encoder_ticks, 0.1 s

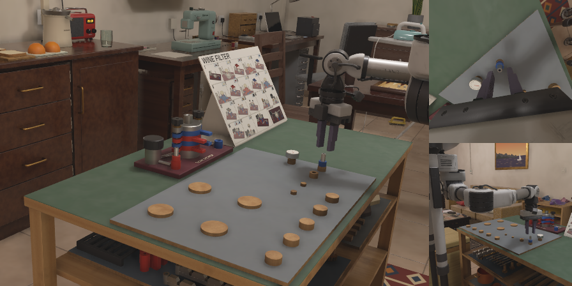R joints 96 88 -90 119 -92 92 129, 583 -249 85, 0 0 -100, -97 26 0, 29. Torso joints 595. Base. Camera -31 969 497, 61 -73 -31, -76 -65 6
3135,3045,1028,3406,1002,3092,3515,29,595,0,0,2048

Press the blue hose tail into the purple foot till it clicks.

3133,3037,1015,3404,989,3084,3515,29,595,0,0,2048
